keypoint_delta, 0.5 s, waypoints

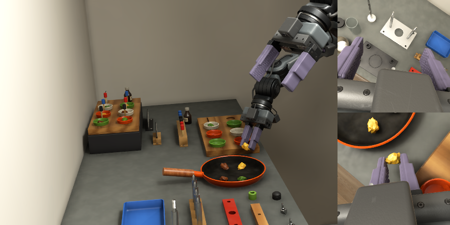R 215 626 1565, -41 78 -47, -75 0 66, 22. L 187 253 976, -63 71 -31, -44 0 90, 94. Base. Camera 673, -2 30 95, 100 7 0

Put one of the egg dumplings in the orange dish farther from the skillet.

R556550488401423502426422511 L500500500500500499500500499 B500500500
